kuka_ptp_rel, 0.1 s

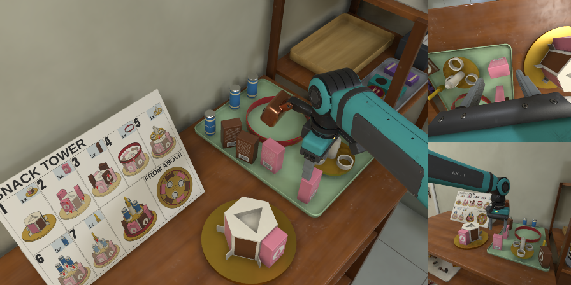R joints 21 2 100 0 78 -33, 638 -216 133, 0 1 -100, -22 98 1, 69. Camera 305 364 918, 51 -42 -75, -64 -77 -1

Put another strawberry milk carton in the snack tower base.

; hold
